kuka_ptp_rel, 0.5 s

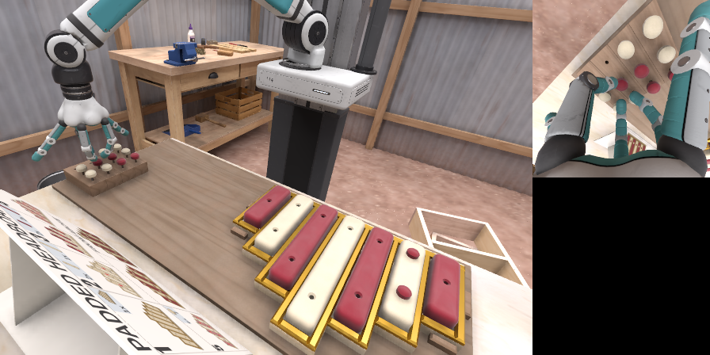R joints 26 56 73 0 51 -113, 648 -283 100, 0 -1 -100, 5 100 -1, 28, tips 0 -22 147, 110 -36 132, 13 18 147, -13 18 146, -113 -37 129. Torso joints 718. Base. Camera 961 424 474, -73 -41 -54, -54 84 9

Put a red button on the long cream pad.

PTP_REL {A1 -0.09, A2 2.38, A3 -0.76, A4 -0.01, A5 -1.62, A6 0.10}
GRIP(28.2)
